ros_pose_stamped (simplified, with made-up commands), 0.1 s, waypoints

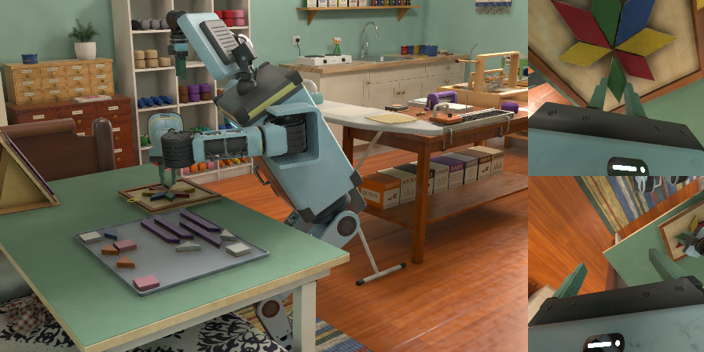R 293 -403 1196, 0 0 -100, 0 100 0, 110. L 406 -82 866, 0 0 -100, 90 -43 0, 30. Base. Camera 646 1889 1455, -28 -92 -28, -96 29 -1
right_pose: {position: {x: 0.2928, y: -0.4028, z: 1.1959}, orientation: {x: 0.000, y: 1.000, z: 0.000, w: 0.001}}
right_gripper: {position: 0.1100}
left_pose: {position: {x: 0.4058, y: -0.0822, z: 0.8659}, orientation: {x: 0.846, y: 0.533, z: 0.000, w: 0.001}}
left_gripper: {position: 0.0298}
base: {forward: 0.0000, left: 0.0000, turn_left: 0.000}

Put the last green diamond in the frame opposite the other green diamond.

right_pose: {position: {x: 0.2922, y: -0.4028, z: 1.1959}, orientation: {x: 0.000, y: 1.000, z: 0.000, w: 0.001}}
left_pose: {position: {x: 0.4084, y: -0.0786, z: 0.8537}, orientation: {x: 0.843, y: 0.537, z: 0.000, w: 0.000}}
left_gripper: {position: 0.0263}
base: {forward: 0.0001, left: -0.0004, turn_left: 0.000}
